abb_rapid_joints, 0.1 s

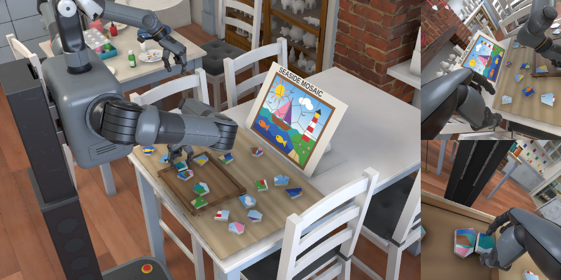R joints 65 19 -87 89 105 -69 -87, 345 88 777, 0 0 -100, -94 34 0, 23, tips 17 18 123, 26 71 125, 6 44 66, -13 42 59. L joints 39 115 -50 124 125 -37 -32, 475 352 1017, -1 0 -100, -71 70 0, 26, tips 17 -17 124, 26 -75 125, 6 -43 75, -13 -40 66. Torso joints 681. Base. Camera -150 -1223 1903, 35 73 -59, 88 -47 -6
T_ROB_R: MoveAbsJ [64.5,19.5,-86.9,89.2,104.6,-68.6,-87.4], vmax, fine, tool0;
T_ROB_R: g_MoveTo 22.8;
T_ROB_R: Set_thumb [16.6,18.3,123.5];
T_ROB_R: Set_index [25.7,71.3,124.5];
T_ROB_R: Set_middle [5.6,43.9,66.4];
T_ROB_R: Set_ring [-13.4,41.5,59.0];
T_ROB_L: MoveAbsJ [39.3,114.6,-49.5,124.1,124.9,-37.4,-31.9], vmax, fine, tool0;
T_ROB_L: g_MoveTo 25.6;
T_ROB_L: Set_thumb [16.7,-17.3,123.8];
T_ROB_L: Set_index [26.1,-75.4,125.4];
T_ROB_L: Set_middle [5.6,-43.5,74.5];
T_ROB_L: Set_ring [-13.1,-40.2,66.3];
Set_torso [681.0];
Set_base [0.0,0.0,0.0];

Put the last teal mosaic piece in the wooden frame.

T_ROB_R: MoveAbsJ [63.9,18.9,-87.2,88.0,104.2,-68.4,-88.1], vmax, fine, tool0;
T_ROB_R: g_MoveTo 8.3;
T_ROB_R: Set_thumb [17.6,24.9,122.7];
T_ROB_R: Set_index [25.8,65.2,123.3];
T_ROB_R: Set_middle [5.6,43.9,66.7];
T_ROB_R: Set_ring [-13.2,41.0,59.8];
T_ROB_L: g_MoveTo 26.0;
T_ROB_L: Set_thumb [16.9,-17.5,123.8];
T_ROB_L: Set_index [25.8,-74.6,125.4];
T_ROB_L: Set_middle [5.6,-43.5,74.1];
T_ROB_L: Set_ring [-13.3,-40.0,66.2];
